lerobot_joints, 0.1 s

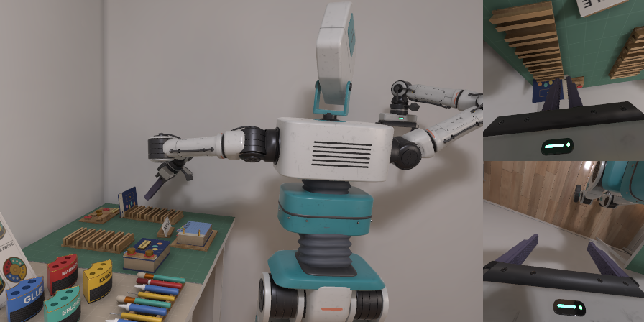R joints 8 119 22 122 -49 98 -141, 286 -335 375, 0 0 -100, 0 100 0, 128. L joints 63 73 -74 88 45 -82 97, 480 629 118, 15 59 -79, -97 24 -1, 16. Torso joints 399. Base. Camera -1027 360 561, 98 -8 -17, -7 -100 6
{"right_j1.pos": 8.1, "right_j2.pos": 118.7, "right_j3.pos": 22.4, "right_j4.pos": 122.3, "right_j5.pos": -49.1, "right_j6.pos": 97.9, "right_j7.pos": -140.9, "right_grip.pos": 100, "left_j1.pos": 63.1, "left_j2.pos": 73.0, "left_j3.pos": -74.1, "left_j4.pos": 88.0, "left_j5.pos": 44.7, "left_j6.pos": -82.1, "left_j7.pos": 96.7, "left_grip.pos": 13, "t1.pos": 398.6, "forward.pos": 0.0, "left.pos": 0.0, "turn_left.pos": 0.0}

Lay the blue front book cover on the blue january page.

{"right_j1.pos": 8.1, "right_j2.pos": 118.7, "right_j3.pos": 22.4, "right_j4.pos": 122.3, "right_j5.pos": -49.1, "right_j6.pos": 97.8, "right_j7.pos": -140.9, "right_grip.pos": 100, "left_j1.pos": 62.8, "left_j2.pos": 68.3, "left_j3.pos": -75.8, "left_j4.pos": 83.5, "left_j5.pos": 33.6, "left_j6.pos": -81.7, "left_j7.pos": 99.3, "left_grip.pos": 13, "t1.pos": 398.6, "forward.pos": 0.0, "left.pos": 0.0, "turn_left.pos": 0.0}
